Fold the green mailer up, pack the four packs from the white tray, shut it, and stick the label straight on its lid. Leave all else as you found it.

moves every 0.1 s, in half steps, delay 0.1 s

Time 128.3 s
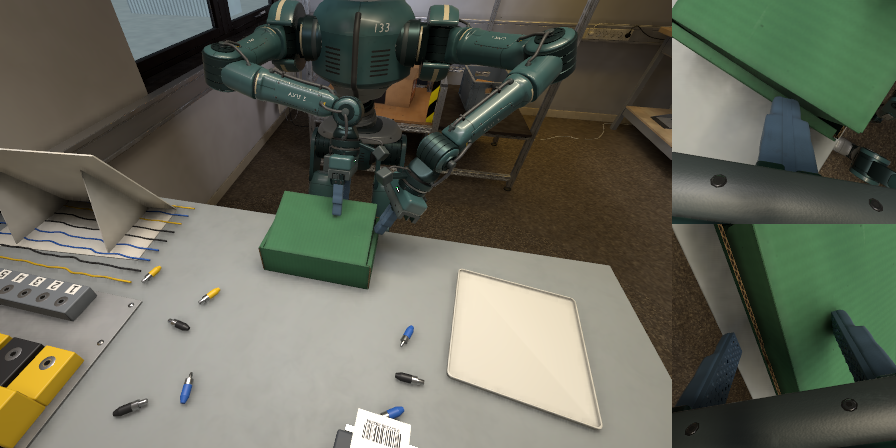C543 R503622394494595471478470407075e437557436 L526628379457590494486500599000e606545418

R503534510522500496500
R502538506
R500532502
hold
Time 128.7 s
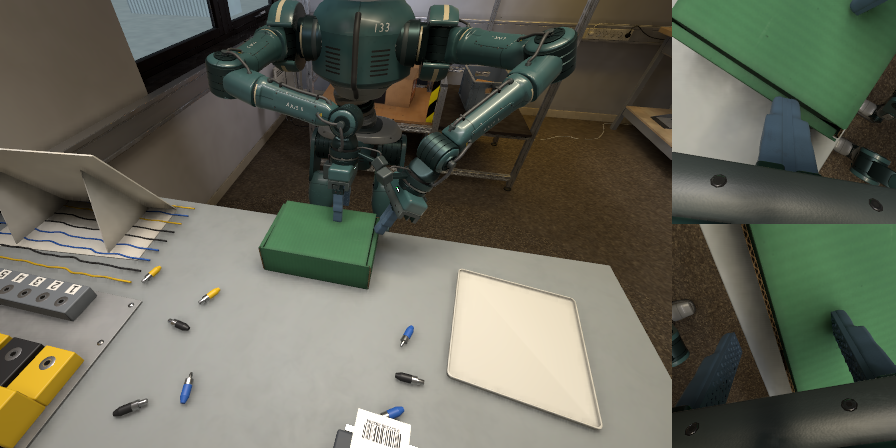C543 R503628396496598482478481404074e438561436 L526628379457590494486500599000e606545419

hold
hold
R484470503502506498500 L508488493498500496500
R468440506504514498460 L515452483492500495540
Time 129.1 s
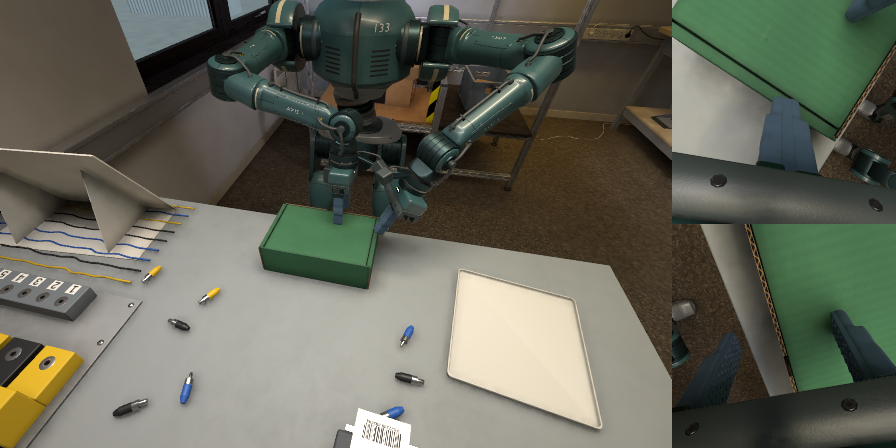C543 R503629396496598482478482404074e437560436 L526628379457590494486500599000e606544419

R452436503504528496460 L513436461481502493540e503456510
R440454502504540496460 L510448447473504490540
R428470497504550496467 L505472429469504488536
R421480494504556494500e450486526 L504484417465504486500e483502491
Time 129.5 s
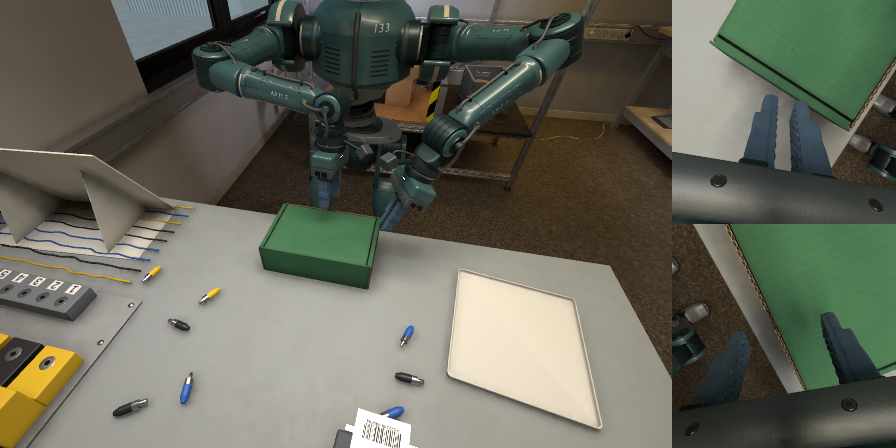C543 R492617397495599485456485411050e427555440 L528618371462591482489515598021e605537420

R419486492504560494500 L504492414463506487500e477508488
R417488492506562494500 L504496414461506487500e471506486
R417490492506562494500 L502496412461506487500e473516486
R417490490504562494500 L504496412461506487500
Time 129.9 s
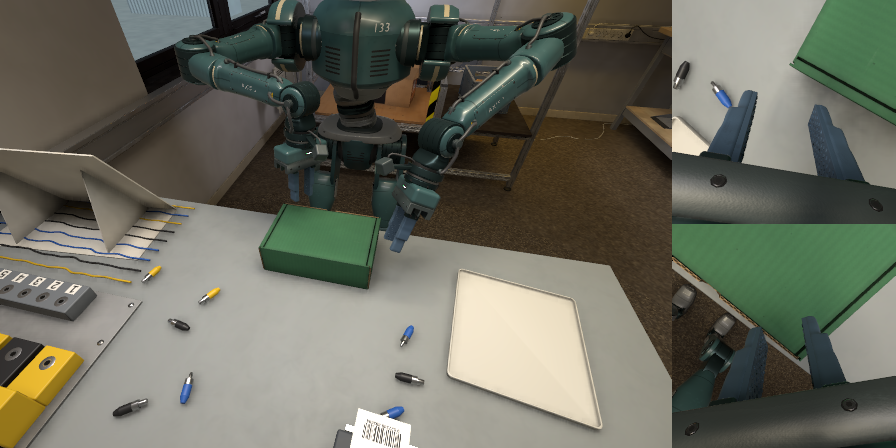C543 R475614395494599491422490438030e417554446 L529616352470586460496541591043e600540417

R417490492504562494500 L504496412461506487500
R417490492506562494500 L502494412461506487500e469522486
R417492492506560494500 L502492412461506487500e469534484
R417490490504562494500 L502494412461506487500
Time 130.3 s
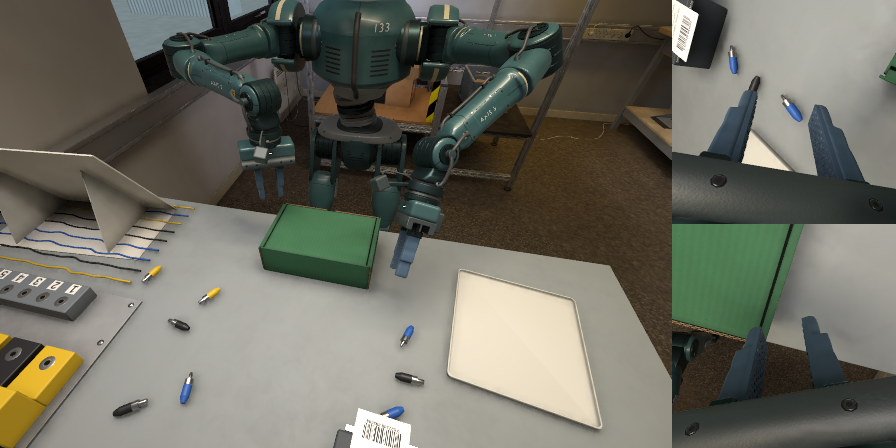C543 R456611393496600497401496484030e409554452 L530614331476573436507567574043e594545414

R419490492504562494500 L504494412461504487500
R423490491504558494500 L502492418463504489500
R449494494504536496500 L500496448475504492500
R482498497502514498500 L501500480
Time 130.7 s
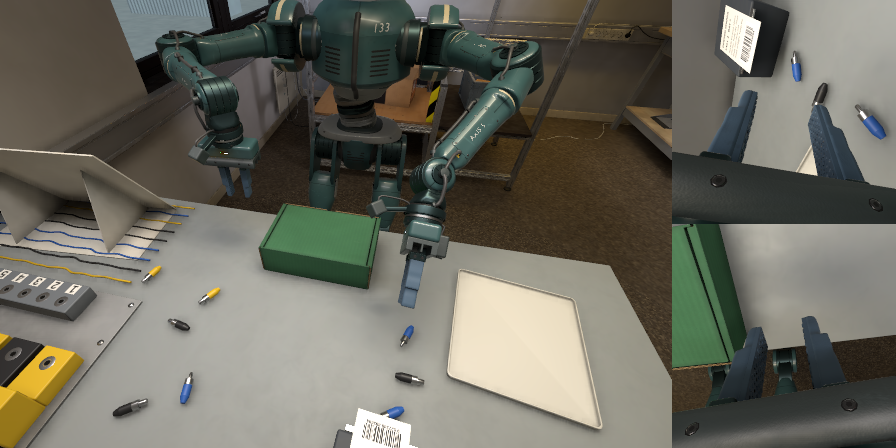C543 R441609391500600500402500522030e404554457 L530613316479559422515581557043e587551412

R500500500
hold
hold
hold
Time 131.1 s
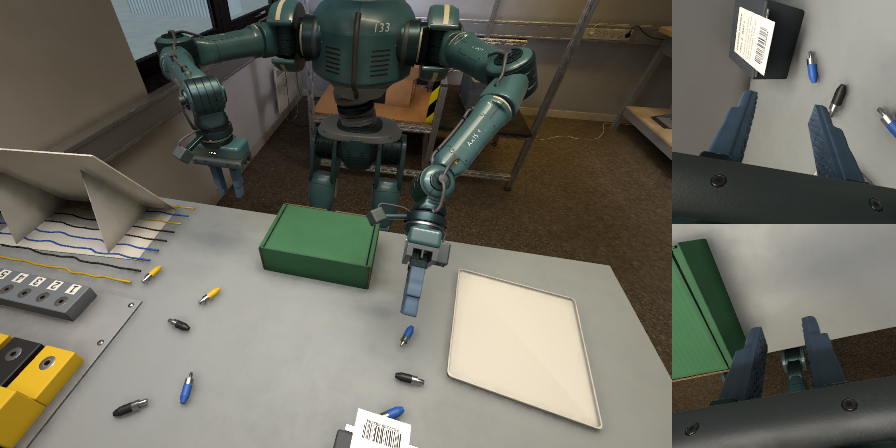C543 R441609391500600500403500523030e404554457 L530613316479558421516582556043e587552412

hold
R502500502
L500502500
hold
hold
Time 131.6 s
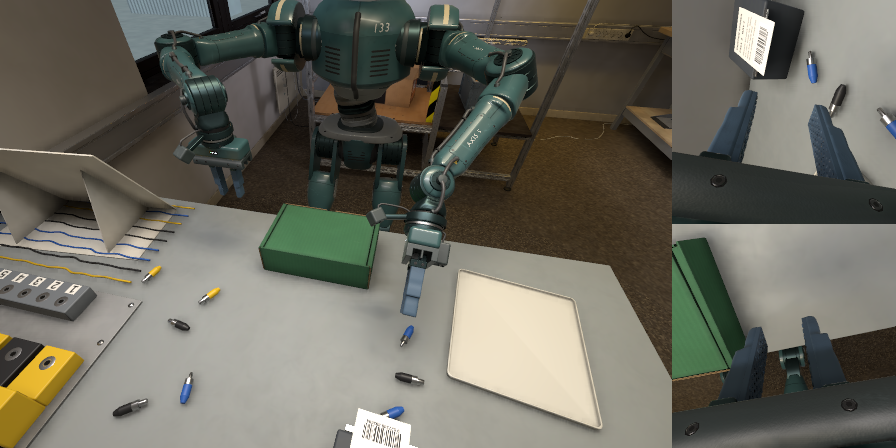C543 R441609392500600500403500523030e404554457 L530614316479558421515582556043e587552412

hold
B505499500
B517498499
B533496499
B545494498
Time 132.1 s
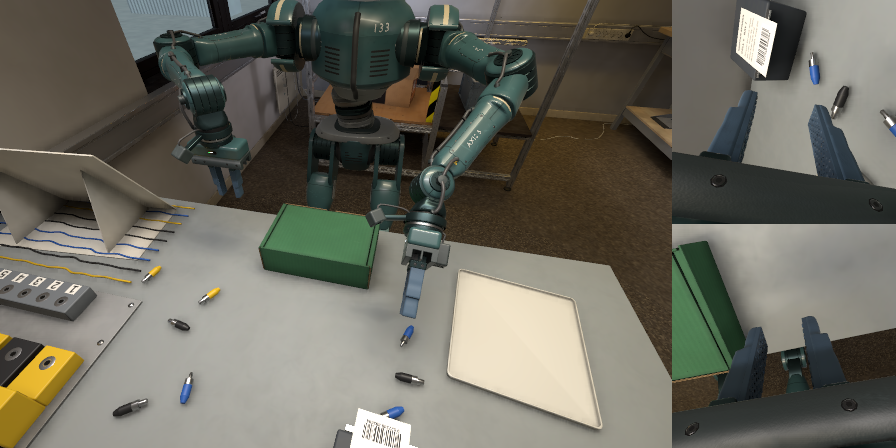C543 R439609386500600500403500523030e402554451 L528613310478558421516582555043e585552406

B551493498
B548494498
B537495499
B518497499
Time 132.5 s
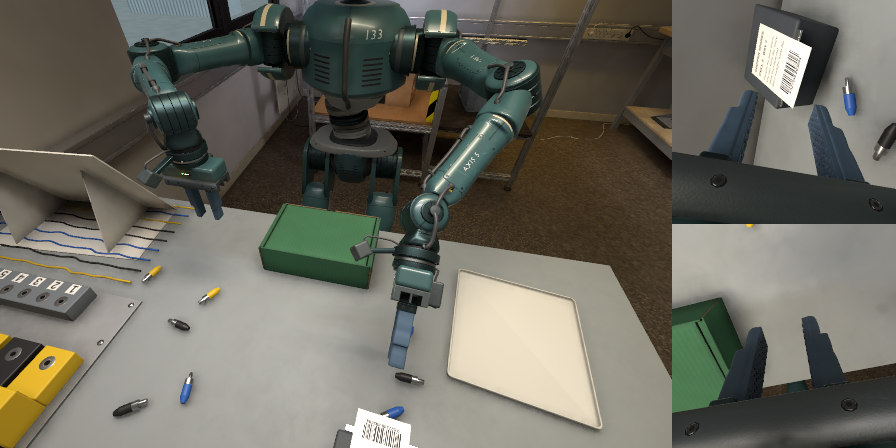C543 R433610369500600500403500523030e396554433 L521614292478558422516581556043e578552387

hold
hold
hold
hold
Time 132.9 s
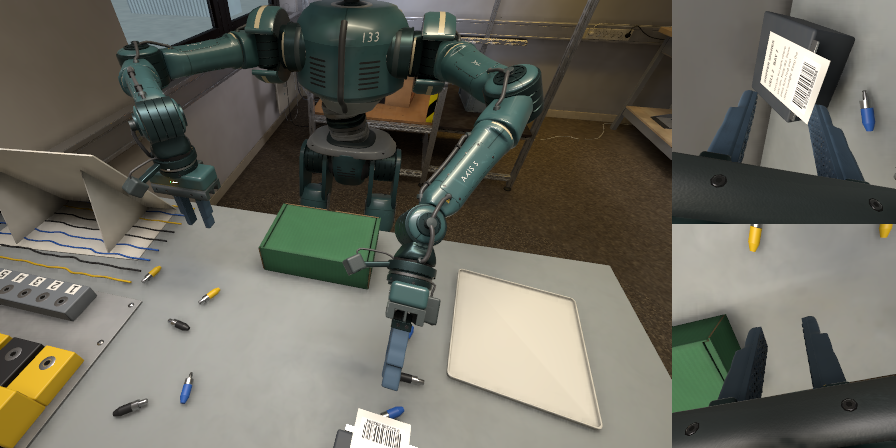C543 R432609367500600500403500523030e395554433 L520613290478558421516582555043e577552386

hold
R500500500
hold
hold
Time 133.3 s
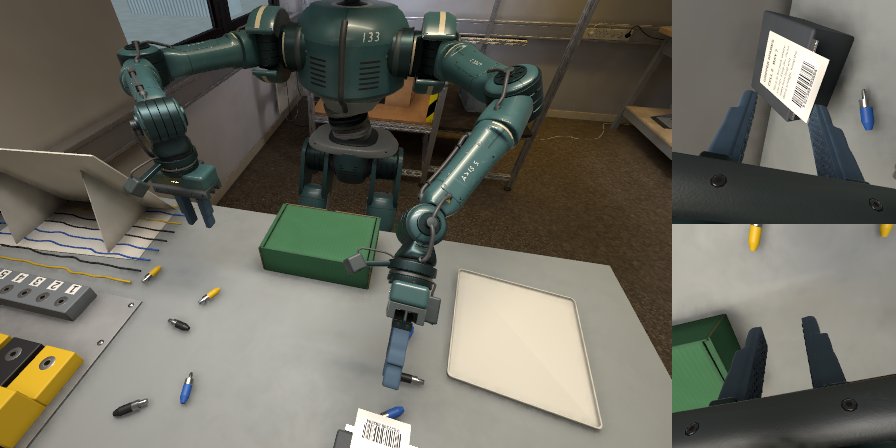C543 R432609367500600500403500523030e395554432 L520613290478558421516582556043e577552386

hold
hold
L500516498488500503497
L500530494475500508500
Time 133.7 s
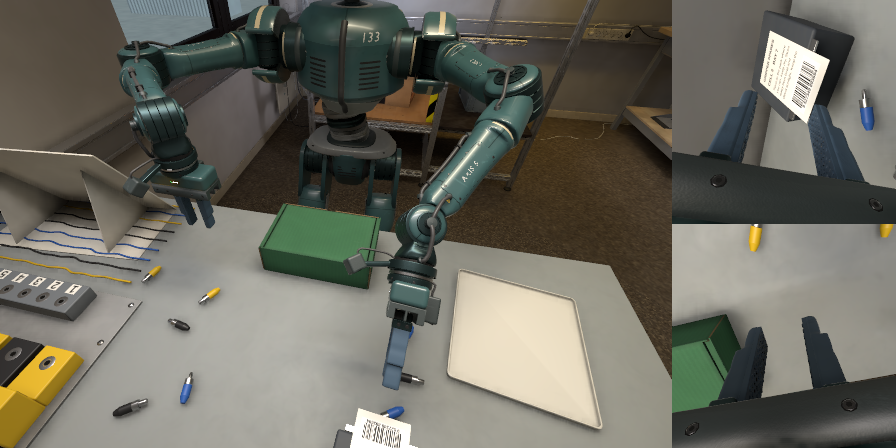C543 R432609367500600500403500523030e395554432 L520613290478557421516582555042e578554386

L501542492467500511500
L501538490463500511500
L501540492461498511500e502608522
L505542492461498511500e488602525
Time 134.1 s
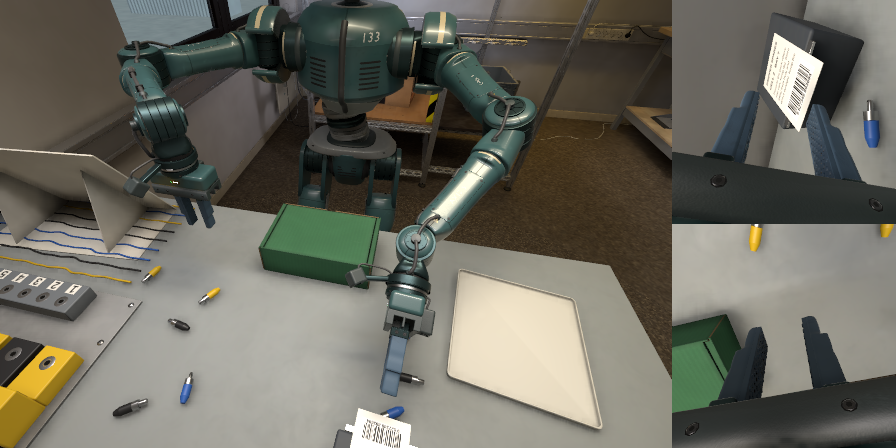C543 R432609367500600500403500523030e395554432 L519621288475535410510593534040e580574389

L501542492463500511493e470590524
L497534484471500508500e453566518
L492520477480500506493e441540509
L492506475
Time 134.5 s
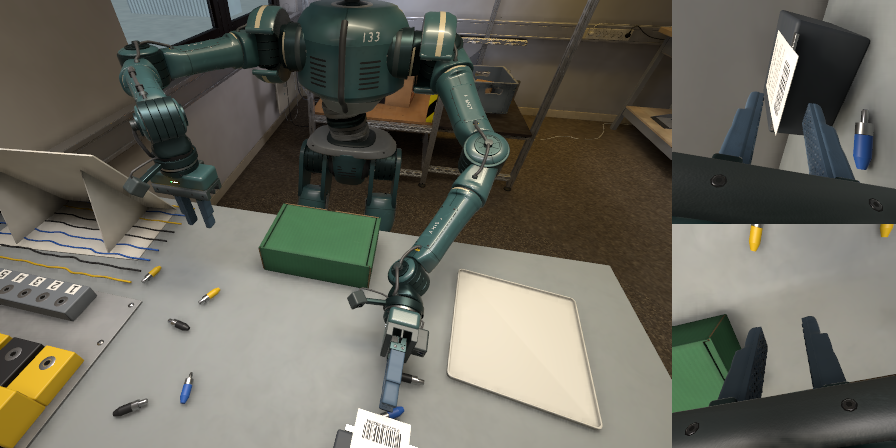C543 R432609367500600500403500523030e395554432 L519629286473512404503599511030e571588392

L494502478496500500500
L494498480
L494500480500500500470
hold
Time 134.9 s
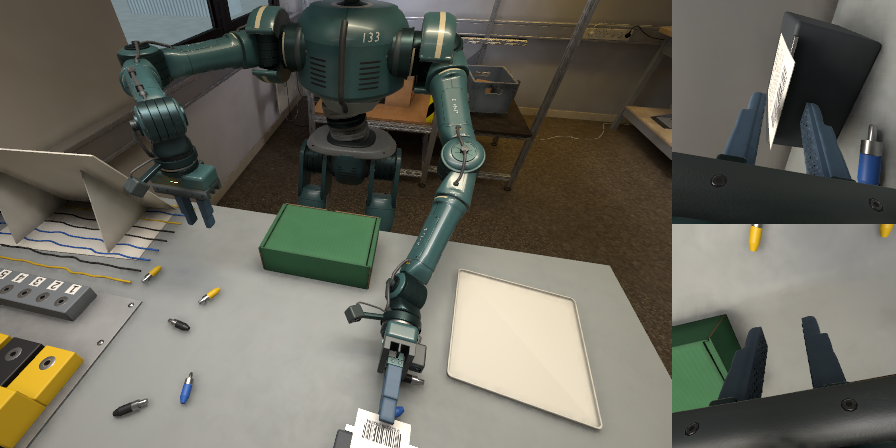C543 R432609367500600500403500523030e395554432 L518629281473508404502600508025e562589392

hold
hold
hold
hold
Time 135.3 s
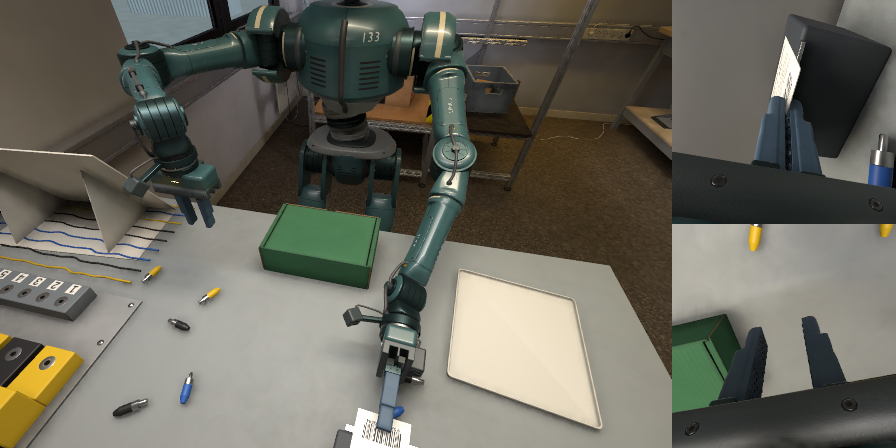C543 R432609367500600500403500523030e395554432 L517628280473508404502600507000e561588392

hold
hold
hold
hold
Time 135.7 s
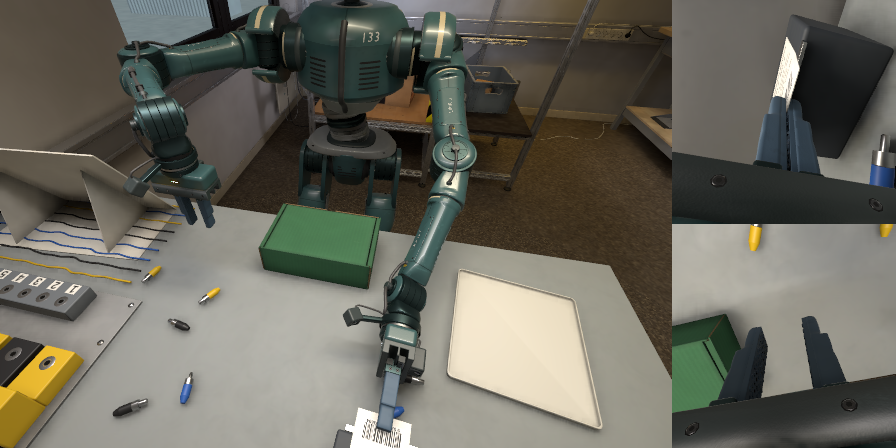C543 R432609367500600500403500523030e395554432 L517628280473507404502600507000e561589392

L502504502500498500500
L502496504498498500500
L503488508496500502500
L503480510494500502500
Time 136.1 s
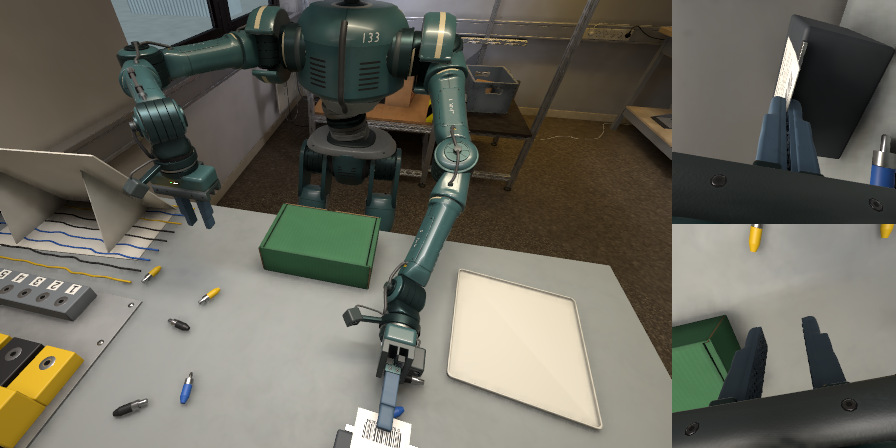C543 R432610367500600500403500523030e395554432 L518627281473505404502600505000e564588392

L503470510492500503500
L501458512492500503500
L498438528494500502500
L492426547e580466498
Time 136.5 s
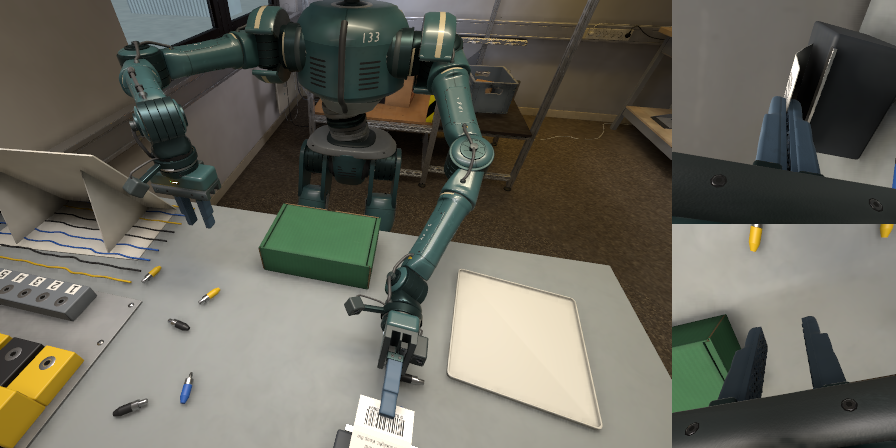C543 R432609367500600500403500523030e395554432 L518619284473501404500600501000e573586392

L479436566502500500500
L464456581504502498500
L453476592506502498500
L449486596
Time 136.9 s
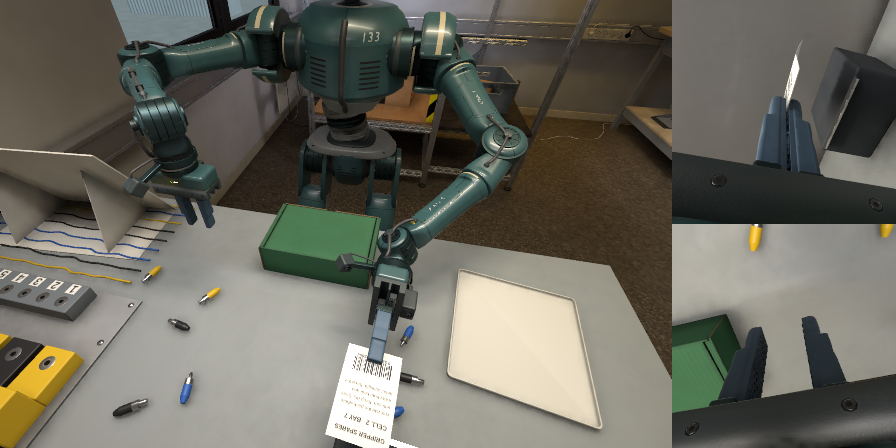C543 R432609367500600500403500523030e395554432 L512609300473504404501600504000e586581392

L446494599506500500500e504500502
L444496601506500498500e494500498
L440496601506500498500e484506497
L442500601506500498500e476514498
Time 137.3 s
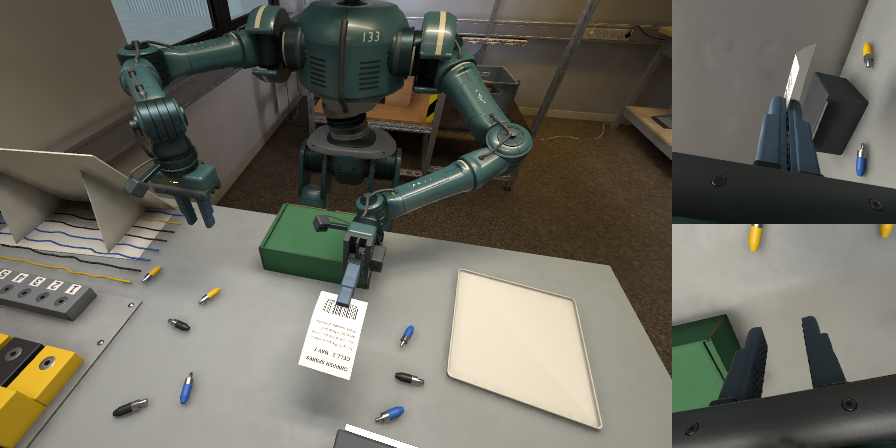C543 R432609367500600500403500523030e395554432 L500607321473508404503600508000e585582392

L442498603506500500500e468518499
L442498601506500500500e462516497
L442498601506500500500
L442498601506500498500
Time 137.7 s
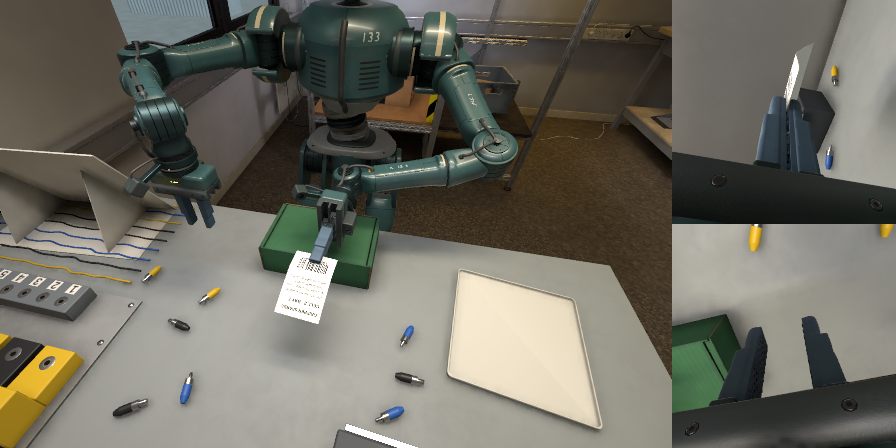C543 R432609367500600500403500523030e395554432 L489607342473513405504599512000e577585392

L444498601506500498500
L446498599508500499500
L463498567e452512504
L482500529502500500500e478502500
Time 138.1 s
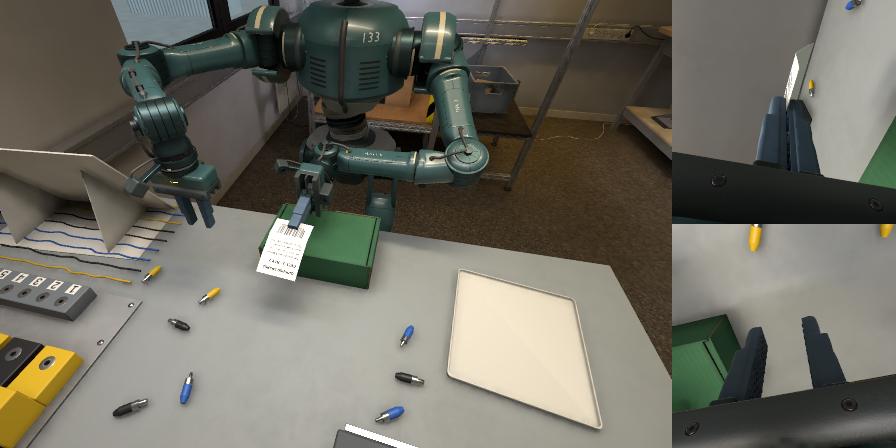C543 R432609367500600500403500523030e395554432 L478606361473518405505598517000e566590393

hold
hold
hold
B493500502
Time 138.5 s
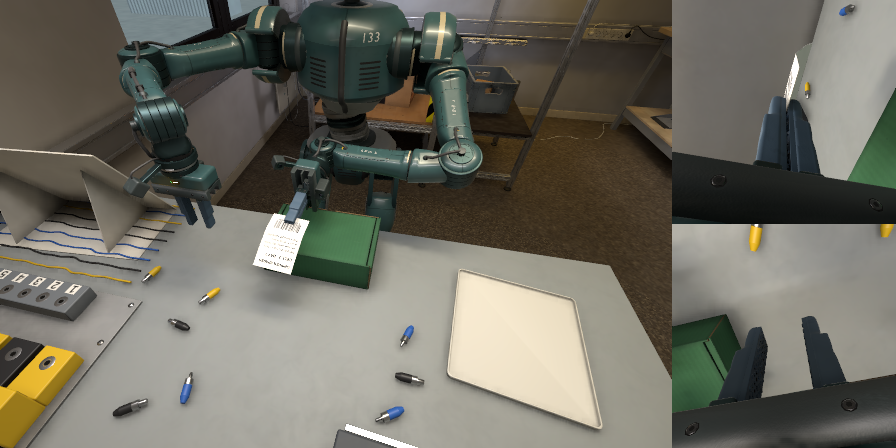C543 R432609367500600500403500523030e395554432 L478606361473518405505598517000e565590393

B479501506
B462502510
B451502513
B450501514
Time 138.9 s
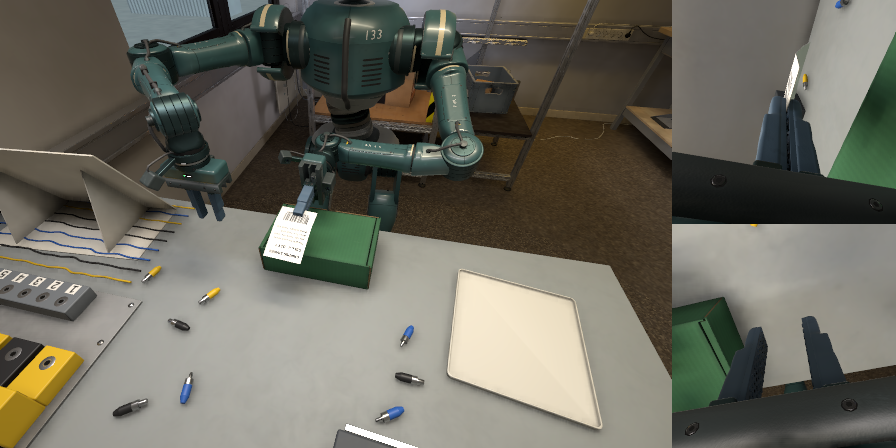C543 R439609380500600500402500520030e400554442 L485606376476517405504598517000e570590407

B456501512
B471501508
B488501504
hold
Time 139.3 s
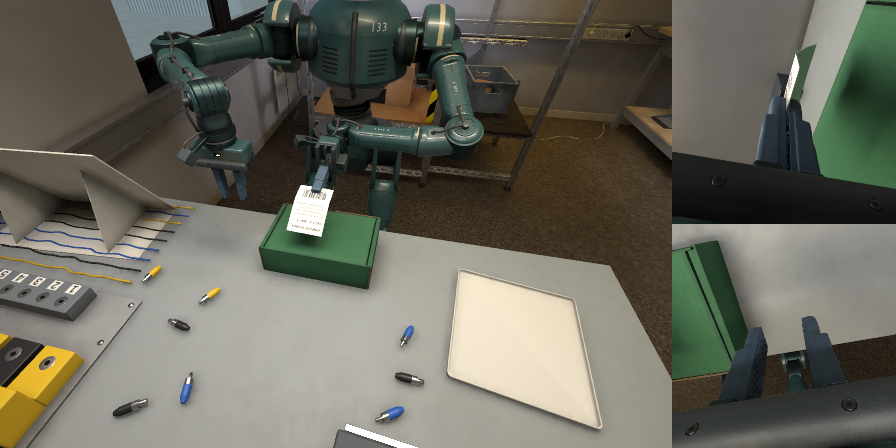C543 R444609389500600500402500518030e404554453 L490606386478517404504599517000e576590422

hold
hold
hold
hold
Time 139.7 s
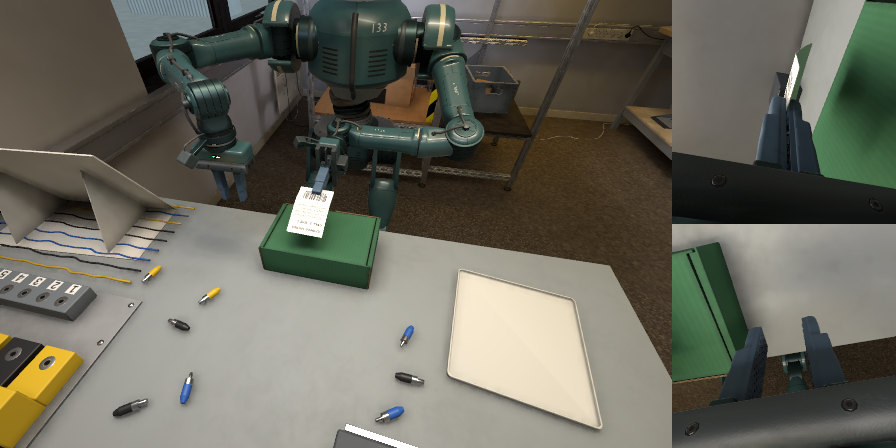C543 R444609388500600500402500518030e404554452 L490606385478517404504598517000e575590421

hold
R529502481500502500500 L500508500
R559504464500504500500 L500516500
R577506454 L500522498
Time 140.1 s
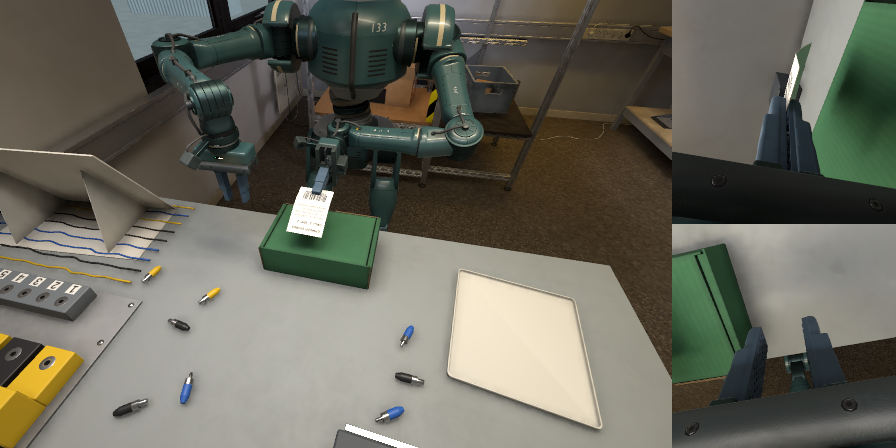C543 R449610385500600500402500520030e409555448 L490608385478517404504598517000e575591422

R573506454500504500500 L500520498
R573506456500504500500 L498520500
R569506460500504500500 L500520500
R545504473
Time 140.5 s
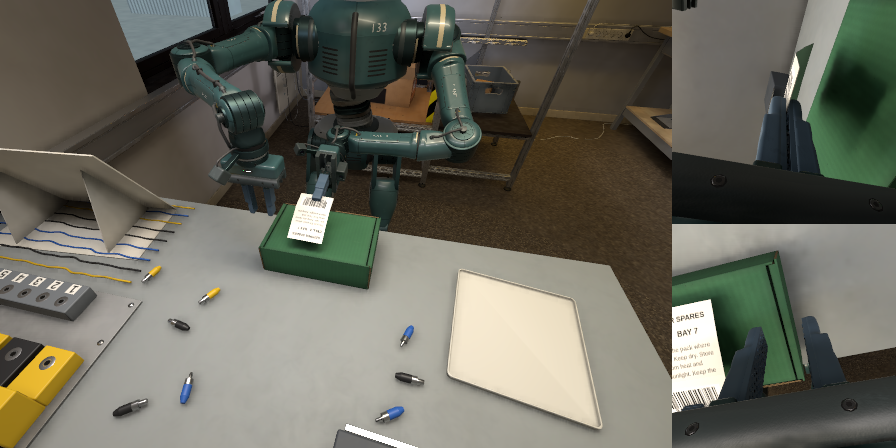C543 R464611376500600501402500522030e423556438 L490612385478517404504598517000e575593423

L500504500
hold
hold
hold
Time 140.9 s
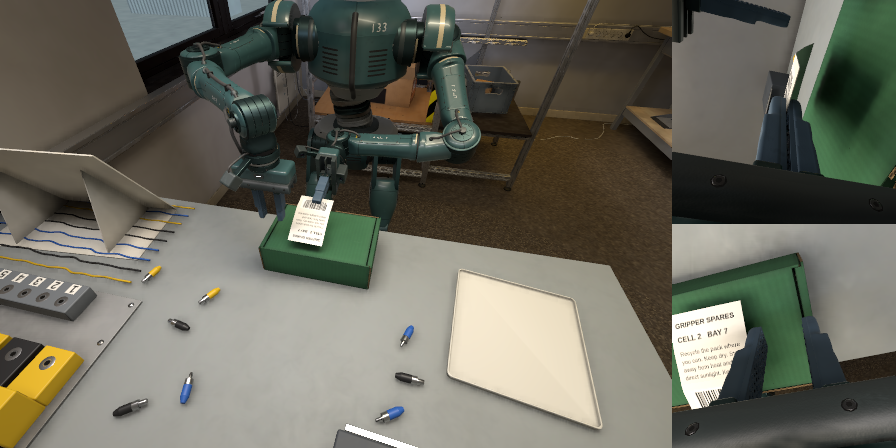C543 R466611374500600500403500522030e425556437 L490612385478517404504598517000e575593423

hold
hold
L500498498
hold
hold
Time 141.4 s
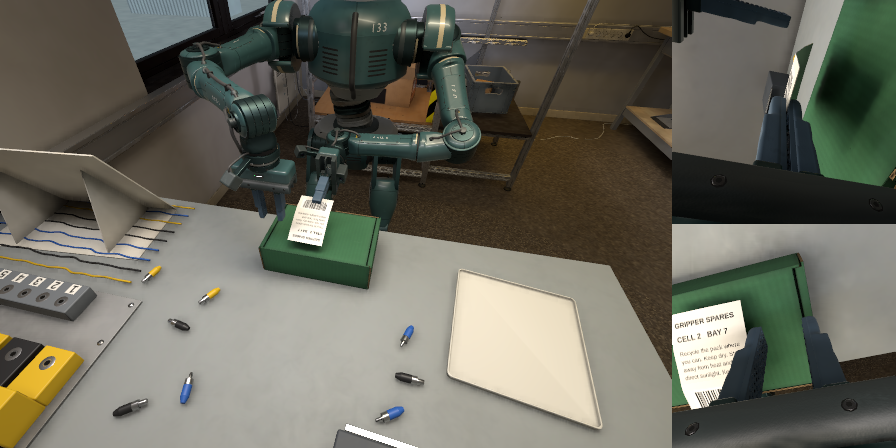C543 R466611374500600500403500522030e425556437 L490612385478517404504598517000e575593423

hold
R538510491e530496487 L500518502
R574520482 L502536504
R590530482500500500500 L504544508
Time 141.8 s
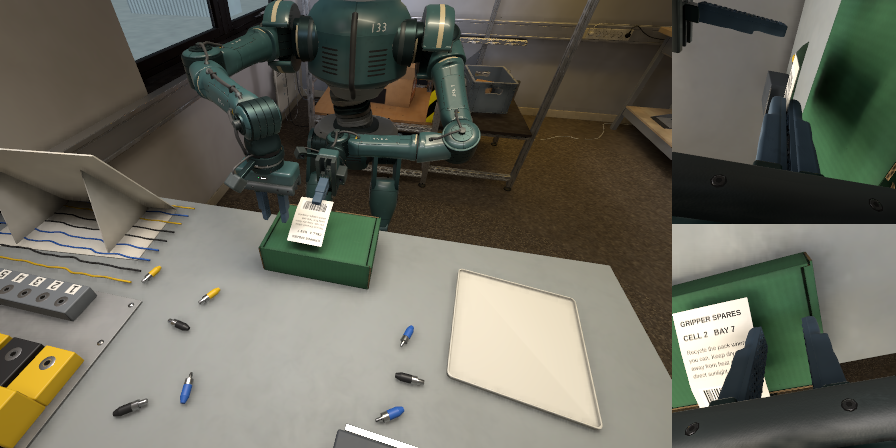C543 R473613372500600500403500522030e432556434 L490616385478517404504598517000e575594423

R576534488 L504538512
R546530497 L500530514
R520522501 L502524514e498506504
R508518502 L502518512
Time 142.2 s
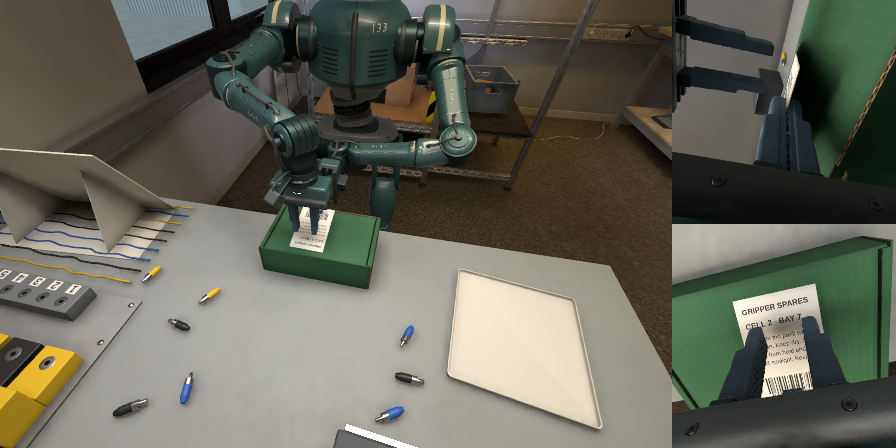C543 R484619371500600500403500523030e440559432 L491622388478517404504598517000e575597425

R508518502 L502516510
R504520502
R500522502 L500504502
R498524500
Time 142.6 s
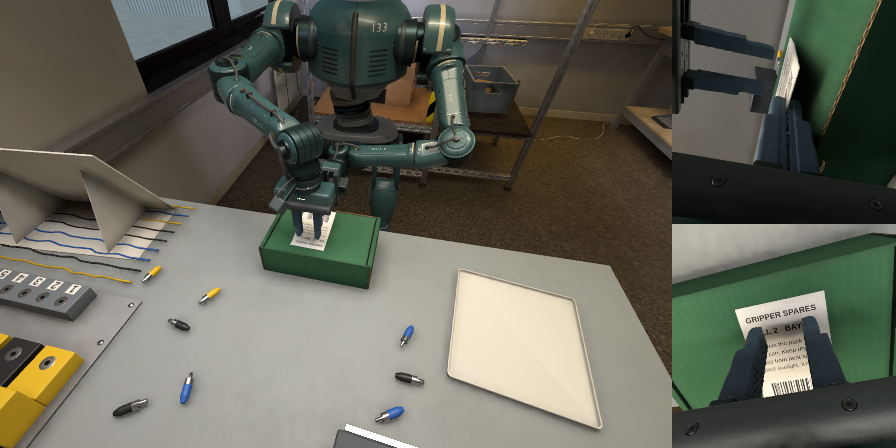C543 R485623371500600500403500523030e441562432 L491624389478517404504599517000e575598426

R500522500
R500522500
R500522500
R498516500
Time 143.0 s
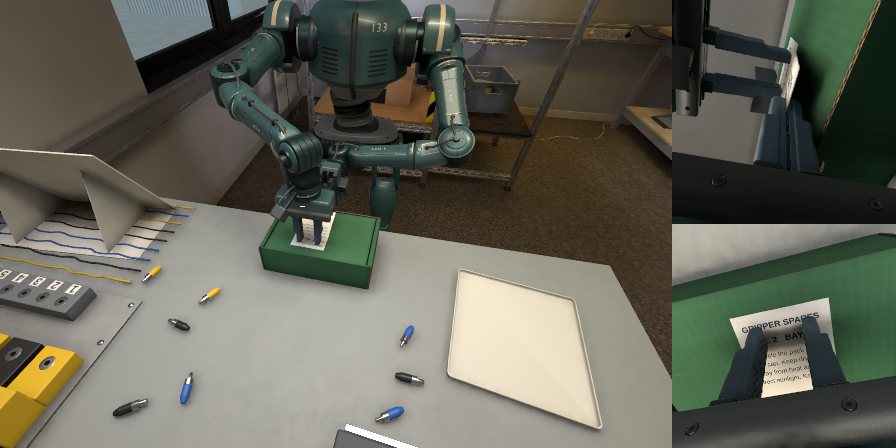C543 R485627371500600500403500523030e441564432 L491624389478517404504599517000e575598426

hold
hold
L500498502500500502514
L500496502
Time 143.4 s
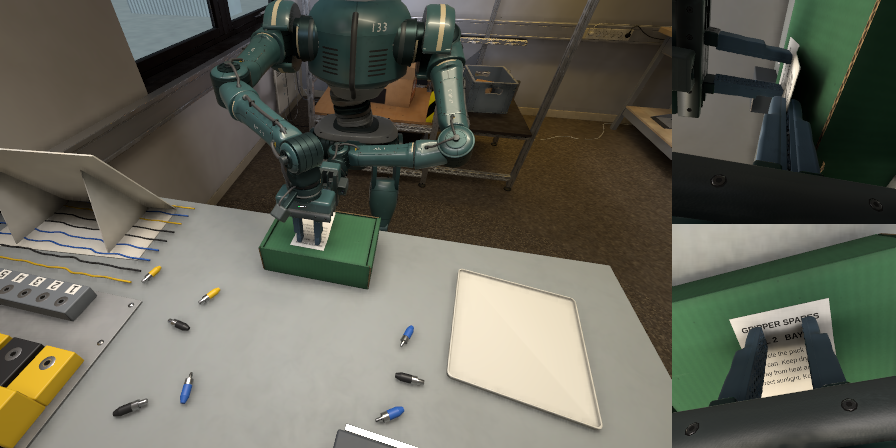C543 R485627371500600500403500523030e441564432 L491624389478517404504599517002e575598426

L502494502
L502496508
L505496520
L509500536502500498500
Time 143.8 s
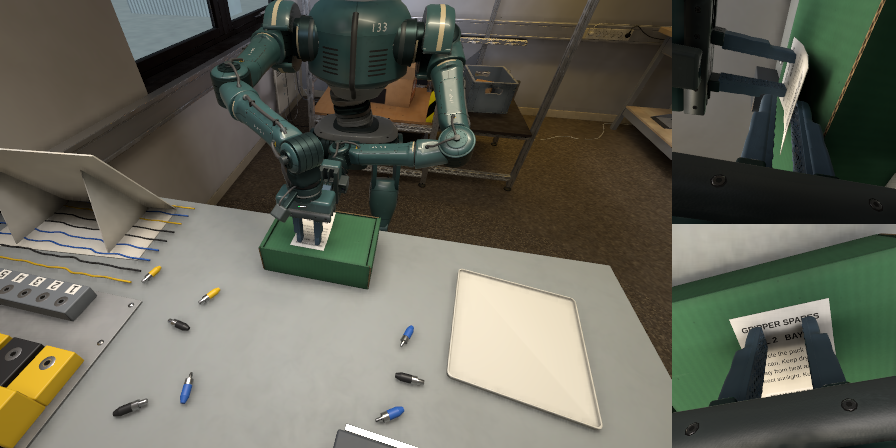C543 R485627371500600500403500523030e441564432 L491623391478517404504599517014e575599426

L513512554508500498500
L516530566516500496500
L514544556526500493497e504518514
L511560546534500491500
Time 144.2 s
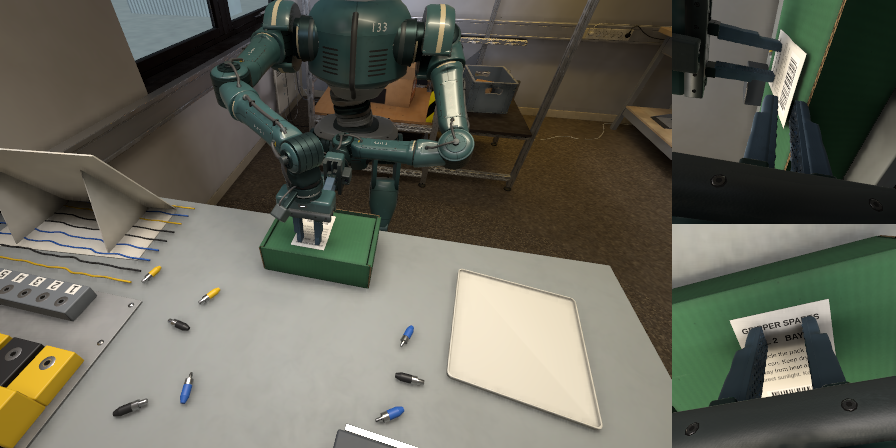C543 R486627372500600500403500523030e441564432 L494625402478525406505597524006e576602429

R496514494 L507558528528500491505
L504556512520502491500
L496510482
L495506478
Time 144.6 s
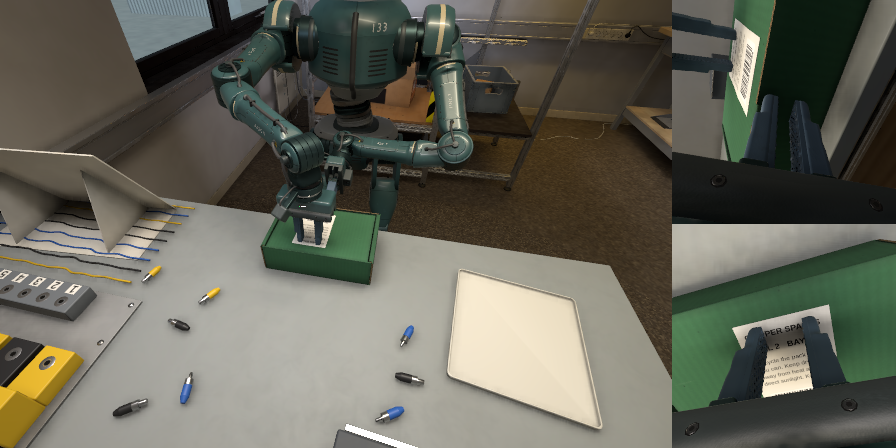C543 R485627372500600500403500523030e442564432 L495633404479537409509593536011e577603430

L493504480
L496506482502500500500
R500512508 L498506486
R502510518
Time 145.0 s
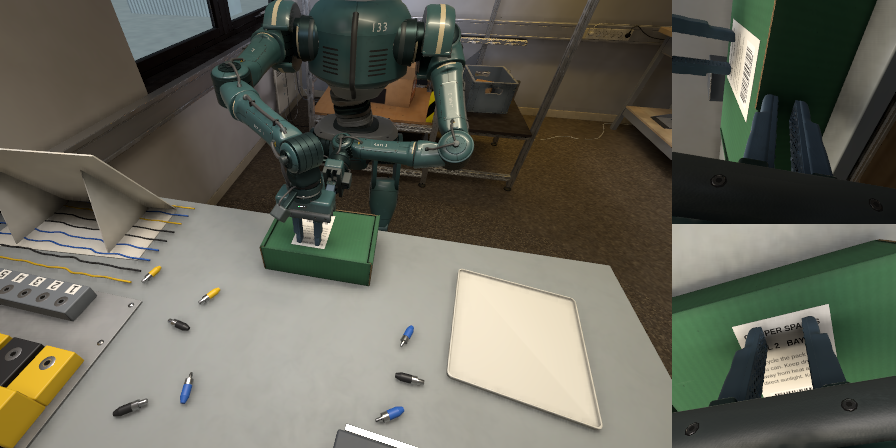C543 R485627371499600499403500523030e441564432 L494633402479537410509593536012e577603430

R507512536 L500504490
R511512548e470498507
R513512554
R514512556
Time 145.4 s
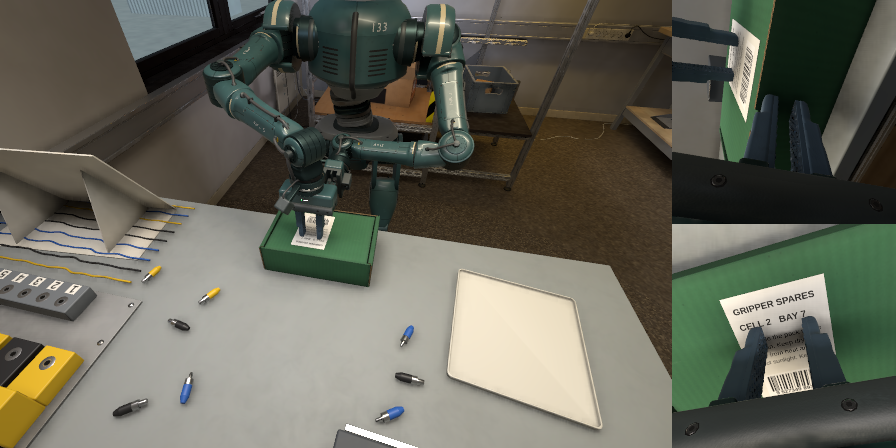C543 R487627379499600498403500522030e436563433 L494634402479537410509593536011e577603430

R514512556
R514512556
R514512558
R513512554
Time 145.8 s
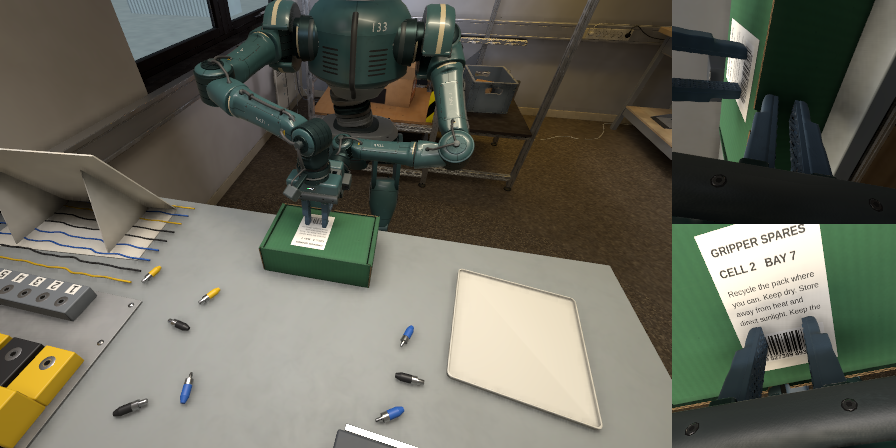C543 R489627389499600498403500522030e430563435 L494634402479537410509593536011e577603430

R509512538
R505510520
hold
hold
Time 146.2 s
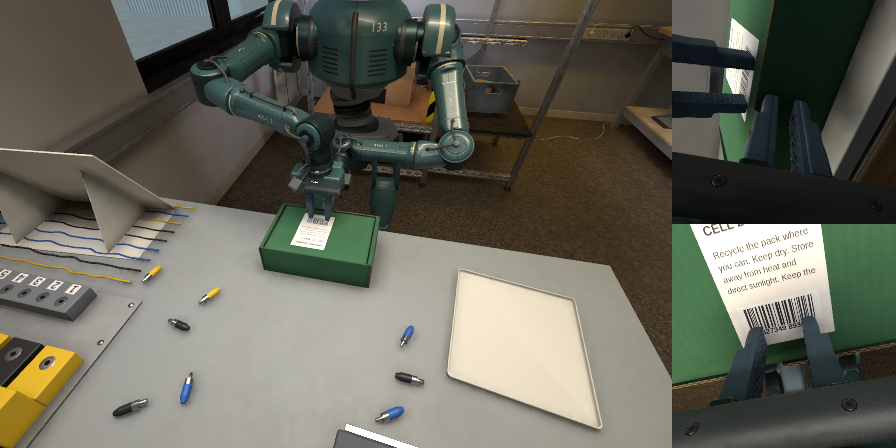C543 R490627393499600498403500522030e429563436 L494634401479538410509593537011e577603430

R480474507 L518488515500500500528
R454442507e456466517 L541476533
R424426508e437458528 L561470534
R406440517e423468542 L573472518e566480498
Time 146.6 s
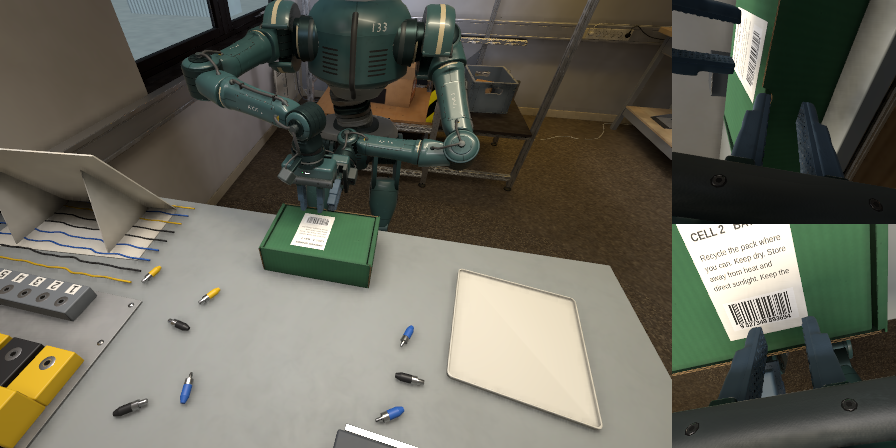C543 R482618394500600500403500523030e421558439 L501630406479538410509593537032e583602430

R389456523e415476554 L582472500e580468498
R383464525 L586474492e588462506
R377466527 L588474490e594460513
R387468527 L582476492e587460518
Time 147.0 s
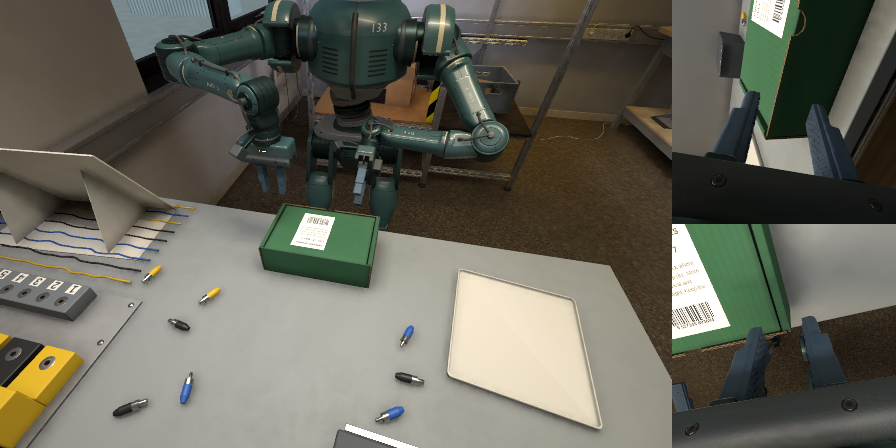C543 R458610399500600500403500523030e404554452 L519624405479538410509593537039e601595431

R428480518 L552486495
R474494507
L502500498
hold
